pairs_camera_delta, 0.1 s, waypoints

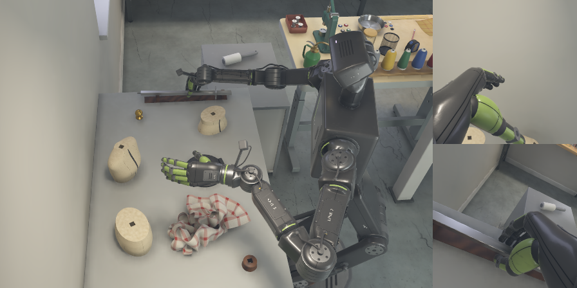R -127 -237 2174, -30 66 69, -5 -74 67, 23, tips 15 27 124, 21 65 126, 4 67 125, -13 64 121, -28 66 109. L -107 41 1430, -67 -34 66, 74 -20 64, 96, tips 15 12 123, 21 -106 124, 4 -106 125, -13 -107 122, -28 -104 102. Base. Camera 1509, 4 -66 -75

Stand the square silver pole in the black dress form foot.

R: rotation rx=+0.0 ry=+0.0 rz=+0.0 grip=-14 thumb thumb_x=+0 thumb_y=+6 thumb_z=+0 index index_x=+0 index_y=-8 index_z=+0 middle middle_x=+0 middle_y=-9 middle_z=+0 ring ring_x=+0 ring_y=-8 ring_z=+0 little little_x=+0 little_y=-9 little_z=+0 | L: position x=+0 y=+0 z=+0 rotation rx=+0.1 ry=+0.0 rz=-0.1 | base forward=+0 left=+0 turn_left=+0.0
